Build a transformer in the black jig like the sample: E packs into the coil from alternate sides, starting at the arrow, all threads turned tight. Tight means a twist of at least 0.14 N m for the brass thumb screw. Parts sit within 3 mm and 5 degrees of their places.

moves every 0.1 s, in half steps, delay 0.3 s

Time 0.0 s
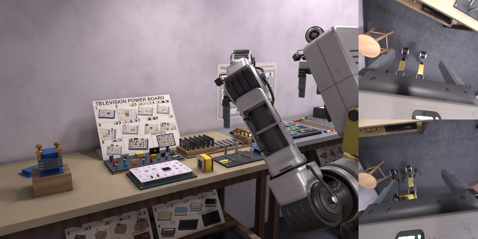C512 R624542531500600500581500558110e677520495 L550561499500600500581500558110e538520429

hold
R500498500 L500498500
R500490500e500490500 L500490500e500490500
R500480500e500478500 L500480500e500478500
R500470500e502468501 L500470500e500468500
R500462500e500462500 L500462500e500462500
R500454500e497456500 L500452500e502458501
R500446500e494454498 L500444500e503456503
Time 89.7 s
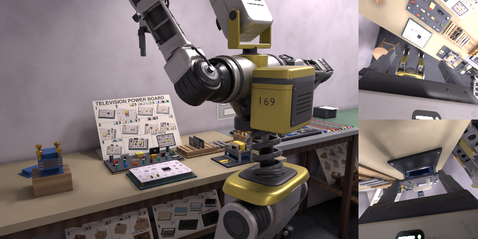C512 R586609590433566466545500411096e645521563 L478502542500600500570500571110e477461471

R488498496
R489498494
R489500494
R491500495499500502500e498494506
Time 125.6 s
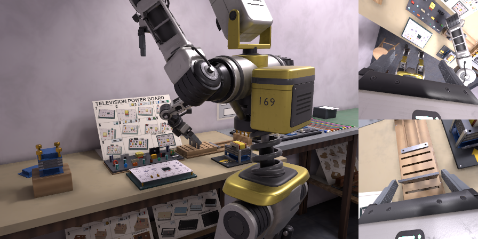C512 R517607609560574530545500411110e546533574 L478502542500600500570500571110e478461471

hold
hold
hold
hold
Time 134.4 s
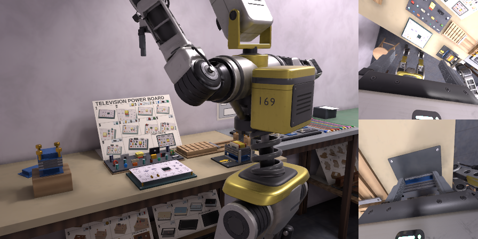C512 R578614586500600500545500411070e637521570 L478502542500600500570500571110e478461471

R483454537500570500500
R469492542498594499500
R462514541498606499500
R460516543500608500540
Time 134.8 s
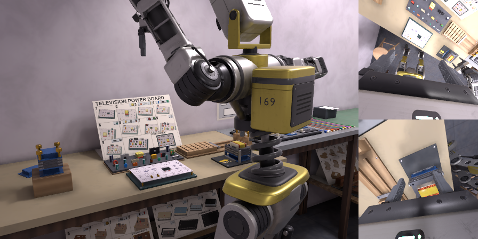C512 R578599591500600500525501403070e642519566 L478502542500600500570500571110e478461471

R460514543502608501500
R462514541502608501500
R462514541500606500500e454510532
R462514544500606500500e453506529
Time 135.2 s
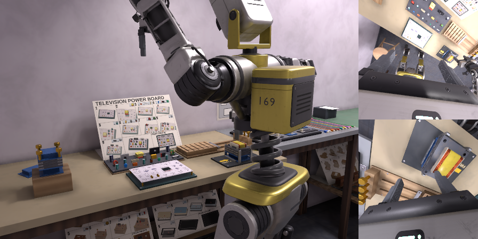C512 R569601600500600500443500418108e632522575 L478502542500600500570500571110e478461471

R461514545501608498500e453510526
R462516541501608498500e453514524
R462514541500606500500e451512522
R462514541502606501500e450510521
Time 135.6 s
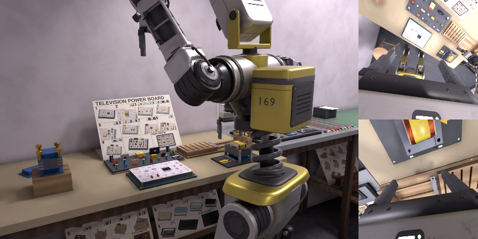C512 R561604608500600500404500472110e624523579 L478502542500600500570500571110e478461471

R462514541500608500500
R462512541500604500500
R470510535501588498500
R477508525501566498500
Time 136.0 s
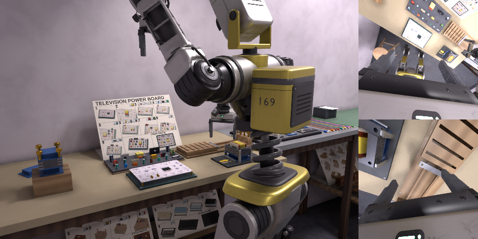C512 R552607618500600499418500557110e611527585 L478502542500600500570500571110e478462471

R487506513502536501500
R496502505502512501500
R502500501
hold
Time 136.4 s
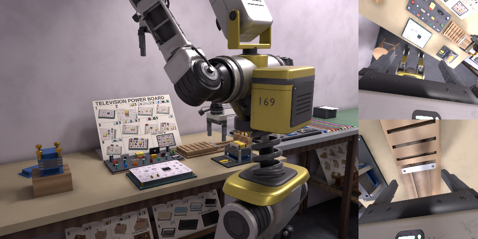C512 R547609623500600500453501588110e604529586 L478502542500600500570500571110e478461471

R500502500
R500518500
R500534500
R500540500
R498538499500498500500
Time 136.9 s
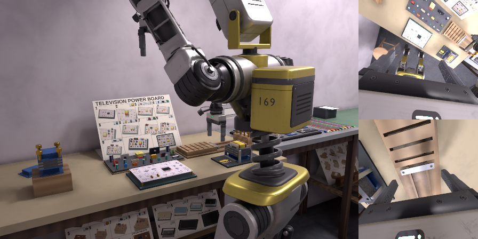C512 R547609623500600500455500589110e603529586 L478502542500600500570500571110e478462471

R500524500
hold
hold
R500498500500500500476
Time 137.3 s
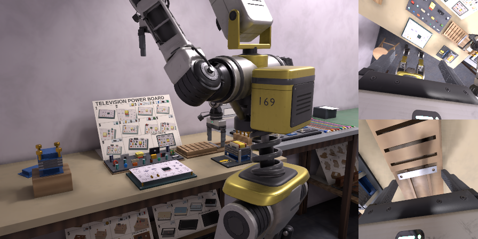C512 R546617623500600500455500589110e601532586 L478502542500600500570500571110e478462471

hold
hold
hold
hold
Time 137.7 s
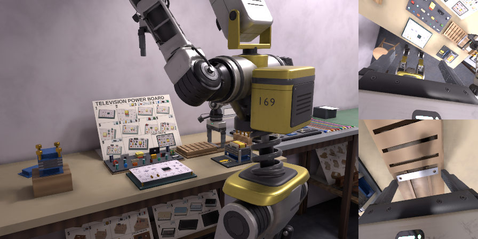C512 R547618623500600500454500589095e601533586 L478502542500600500570500571110e478462471

hold
R498472499
R500440497500498500500
R501408493500488500500
R501398486500470500500
R501424470500438500500
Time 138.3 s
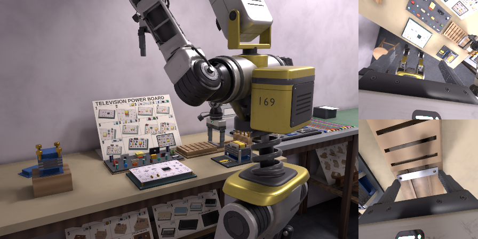C512 R546612623500600500454500589095e603530586 L478502542500600500570500571110e478462471

R502462456498410499500e529478493
R504488447498396499500
R501498447497394500500
R503502446498392499500
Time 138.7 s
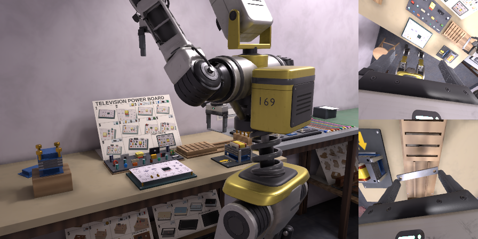C512 R547597619500600501428499569095e608525586 L478502542500600500570500571110e478462471

R503502448500392500500
R503500448500392500500
R503500448499394502500
R501500447500394500500e518492494
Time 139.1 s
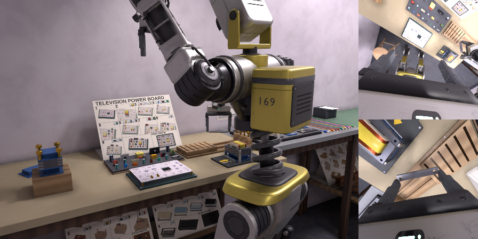C512 R548596607500600500400500498095e613524584 L478502542500600500570500571110e478461471

R501502447500392500500e511492496
R501500447500392500500
R504500447498394499500
R504502447498394499500
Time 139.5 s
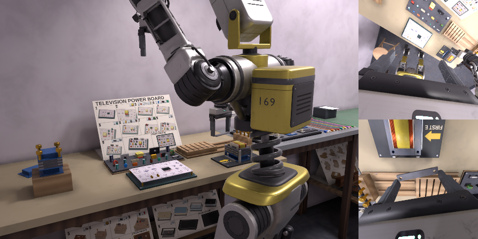C512 R549596596500600501431500428095e617523583 L478502542500600500570500571110e478461471

R504504447498396499500
R511514448500408500500
R520524449499426502500
R525532459499456502500
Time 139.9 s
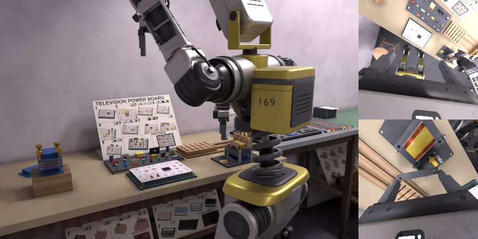C512 R550597584500600500511500401095e619523582 L478502542500600500570500571110e478462471

R524532473
R516522487498498499500
R507508495
hold
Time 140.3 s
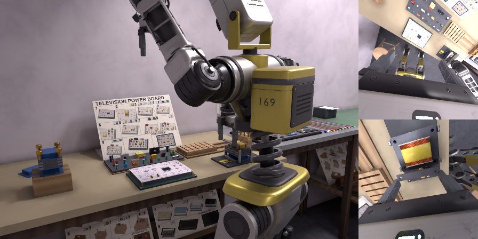C512 R554602576500600500545500411095e622524580 L478502542500600500570500571110e478462471

R500500500
R499502502
R502514501
R503524503
R502518501
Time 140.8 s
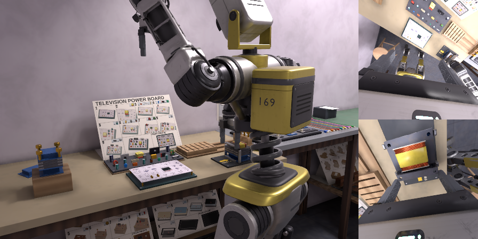C512 R555604575500600499545499411095e623525580 L478502542500600500570500571110e478462471

hold
R501502498500498500500
hold
hold
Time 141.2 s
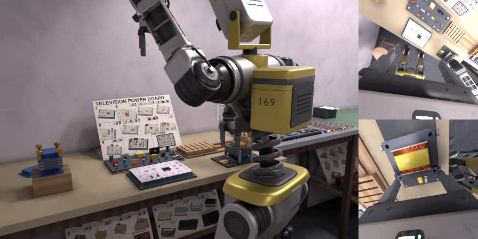C512 R556607575500600499545500411095e623526580 L478502542500600500570500571110e478462471

R500500500500500500515
hold
hold
hold
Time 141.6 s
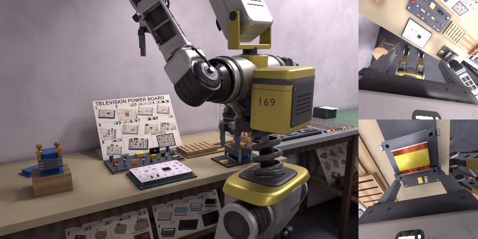C512 R556607575500600500546500411095e623526580 L478502542500600500570500571110e478462471

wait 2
R502476501500506500500
R503454503500518500500
R513458506500552500500
R521480509500584500500e523486488
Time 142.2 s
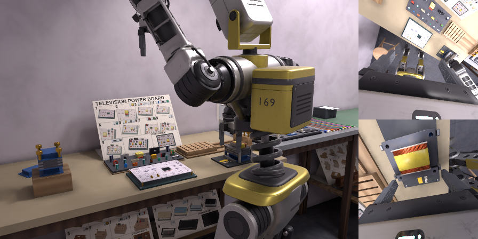C512 R556607575500600500545500411110e623525580 L478502542500600500570500571110e478462471

R524494512500600500500
R524498512500602500500
R527500511500604500500
R527500511500604500500
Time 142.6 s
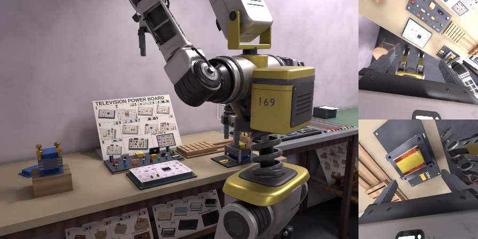C512 R559600576500600500503500400110e628522577 L478502542500600500570500571110e478462471

R524506512500600500500
R522518510500590500500
R514538508500560500500
R506554502498528499500
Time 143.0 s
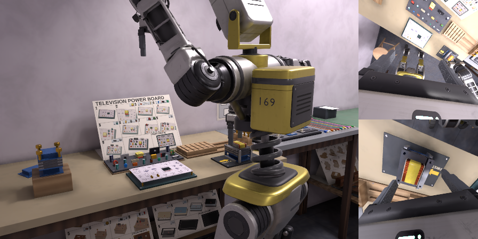C512 R564599579500600500441500419110e632522574 L478502542500600500570500571110e478462471

R500558500
R500550500
R500530500
R501510498502500501460
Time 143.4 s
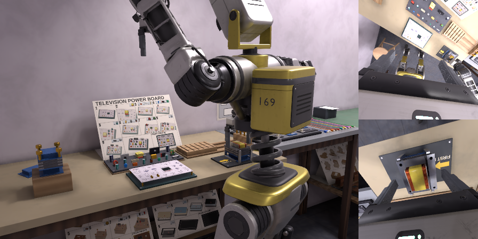C512 R567607580500600500411500454110e633523574 L478502542500600500570500571110e478462471

R500500500
hold
R500500500
hold
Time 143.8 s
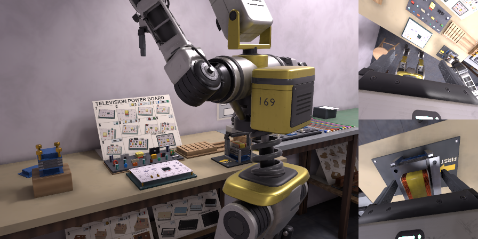C512 R567614580500600500411500455083e630525575 L478502542500600500570500571110e478462471

hold
R500500500500500500520
hold
hold
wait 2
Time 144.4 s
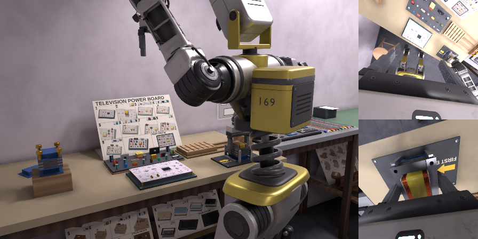C512 R567614580500600500411500455082e630525575 L478502542500600500570500571110e478462471

hold
R500478500
R500450500
R500422500
R500408500
R500418500
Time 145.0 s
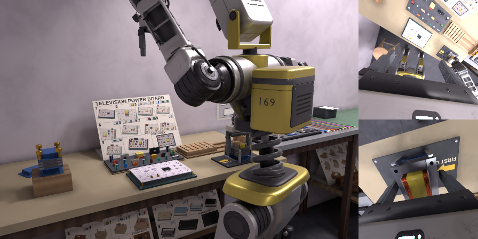C512 R567612580500600500411500455100e631524575 L478502542500600500570500571110e478462471

R500442500
R500470500
hold
hold
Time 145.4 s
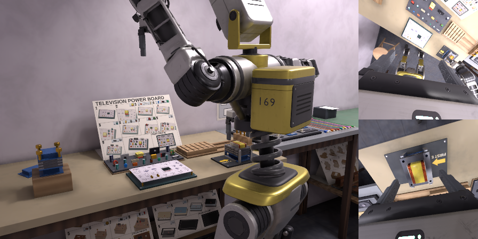C512 R567595580499600500411500455100e636520571 L478502542500600500570500571110e478462471

hold
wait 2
B500500504
B500500511
B500500519
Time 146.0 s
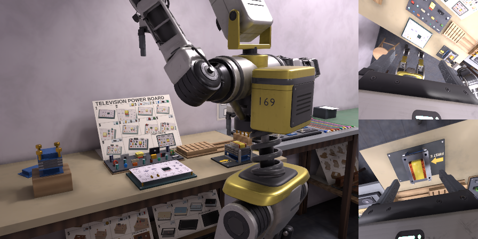C512 R567591580500600500411500455100e637520571 L478502542500600500570500571110e478462471

B500500526
R497500500 L498500499 B501500534
B501500541
B501500548
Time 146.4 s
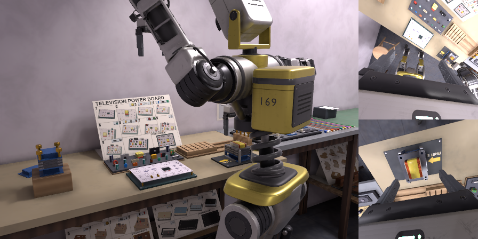C512 R562591581500600500413500451100e634520573 L475502539500600500568500574110e478462469

B500500555
B500500561
B500500566
L498500499 B501500570
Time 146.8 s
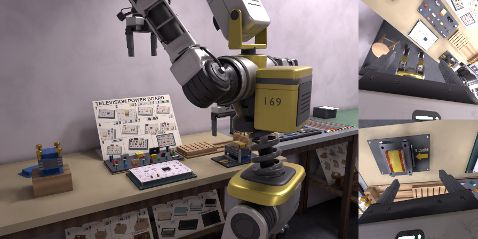C512 R547591580500600500420500441100e620520582 L466502528500600500558500582110e477462459

R498500499500498500500 B501500574
B501500578
B501500581
B501500584
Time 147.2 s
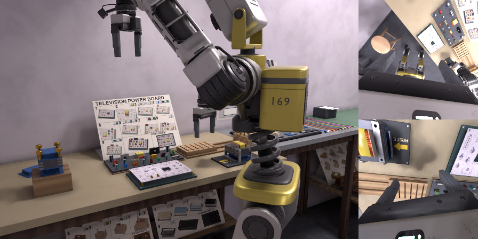C512 R525591576500600500433500426100e597520592 L456502508500600500540500591110e480462444

B501500585
B501500586
B501500585
B501500584
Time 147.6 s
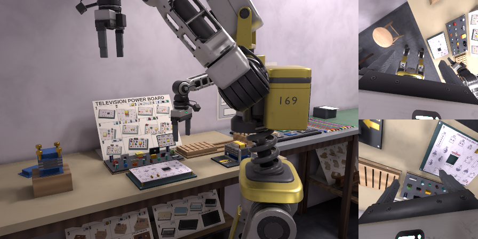C512 R499591565500600500454500411100e565520597 L448502482500600500517500599110e487462426

B501500583
B501500581
B501500578
B501500574
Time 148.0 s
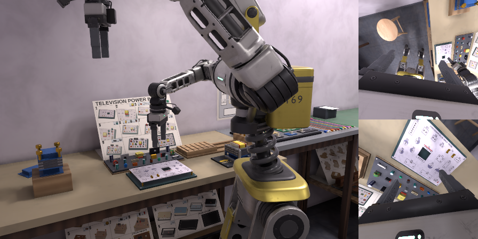C512 R476591547500600500477500403100e532520595 L447502455500600500492500600110e499462410

B500501570
B500501565
B501500559
B501499553
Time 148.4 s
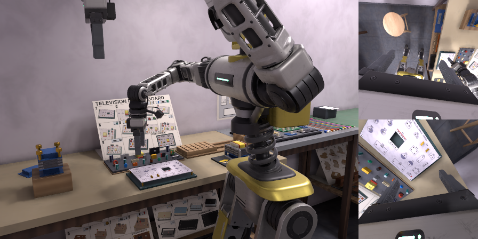C512 R459591527500600500500500400100e502520586 L452502430500600500470500595110e513462398

B501500547
R500500503 B500500541
L502500501 B500500533
B500500525
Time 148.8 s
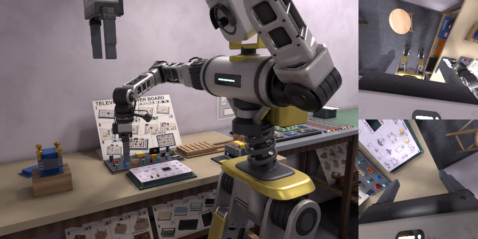C512 R450591509500600500517500401100e482520574 L460502413500600500454500589110e526462391

R499500502500502500500 B500500517
R502500501 L499500502 B500500510
R502500501 B501500508
B503500518
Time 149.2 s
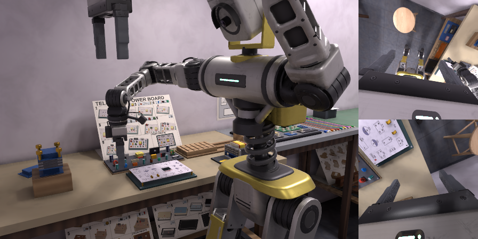C512 R446591499500600500526500403100e471520566 L465502404500600500446500584110e534462389

R498500499 B506500535
R498500496 L499500494 B508500550
B509501555
B508501550
